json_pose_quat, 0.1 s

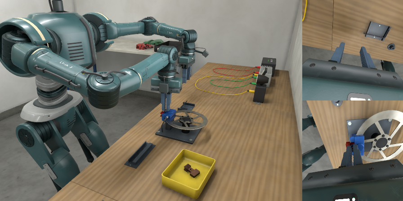R 451 23 94, 0 0 -100, 100 1 0, 6. L 471 335 118, -1 0 -100, -14 -99 0, 44. Base. Camera 658 -777 476, -29 87 -39, 95 32 0
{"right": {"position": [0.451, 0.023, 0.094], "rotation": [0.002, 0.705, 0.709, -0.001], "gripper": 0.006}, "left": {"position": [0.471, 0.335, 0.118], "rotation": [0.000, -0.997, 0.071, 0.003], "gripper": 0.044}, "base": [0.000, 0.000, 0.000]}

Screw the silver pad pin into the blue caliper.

{"right": {"gripper": 0.021}, "left": {"position": [0.472, 0.336, 0.118]}}
